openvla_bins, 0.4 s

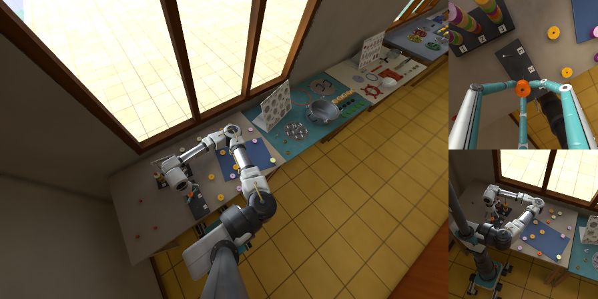R -206 272 911, 0 48 88, 87 43 -24, 31, tips 0 -22 199, 18 10 198, -19 11 199. Base. Camera 1093, 0 -48 -88

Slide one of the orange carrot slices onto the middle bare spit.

128 130 131 128 128 128 23 128 128 128 129 128 129 128 127 129 128 128 128
